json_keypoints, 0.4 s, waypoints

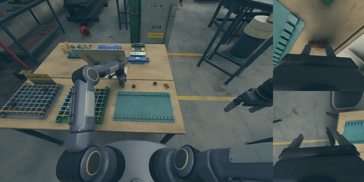R 294 -488 259, 0 0 -100, 0 100 0, 110. L 648 147 11, 1 1 -100, 84 55 1, 47. Base. Camera 47 1 722, 60 2 -80, 3 -100 0
{"right": {"points": [294.0, -488.6, 378.8, 293.8, -553.5, 258.7, 293.7, -423.5, 258.8]}, "left": {"points": [647.5, 146.2, 131.0, 676.1, 165.2, 11.3, 620.4, 128.6, 10.7]}, "base": [0.0, 0.0, 0.000]}

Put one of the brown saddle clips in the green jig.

{"right": {"points": [294.2, -488.4, 378.7, 293.9, -553.4, 258.7, 293.9, -423.4, 258.8]}, "left": {"points": [647.7, 145.9, 151.7, 672.1, 162.2, 31.9, 624.7, 131.0, 31.4]}, "base": [0.1, -0.1, 0.000]}
